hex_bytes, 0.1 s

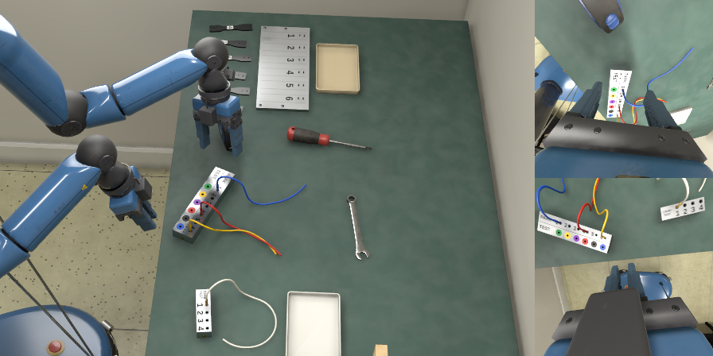R -217 1484 1078, 35 94 1, 3 0 -100, 16. L -75 1502 1298, 8 95 -29, 87 -21 -44, 74. Camera 1610, 1 78 63, 100 -2 0

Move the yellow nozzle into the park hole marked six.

7EC8037EC800800800D36800800800800800800370
